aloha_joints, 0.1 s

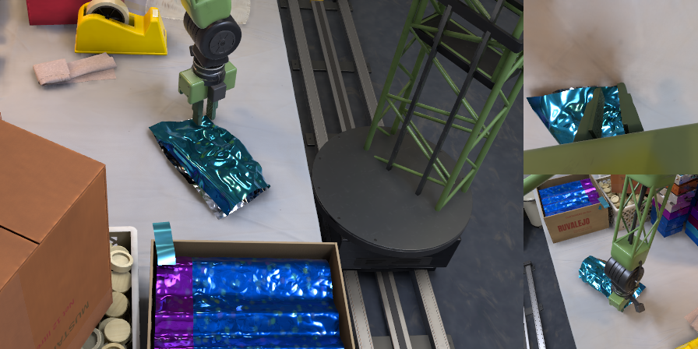R joints 14 75 120 0 -16 -100, 643 -147 749, 0 0 -100, -100 7 0, 23. Torso joints 938. Base. Camera 1372 685 1821, -51 -44 -74, -75 65 13
[0.247, 1.317, 2.097, -0.006, -0.275, -1.739, 0.23, 0.938, 0.000, 0.000, 0.000]

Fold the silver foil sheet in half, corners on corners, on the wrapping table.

[0.247, 1.309, 2.103, -0.003, -0.271, -1.741, 0.23, 0.938, 0.000, 0.000, 0.000]
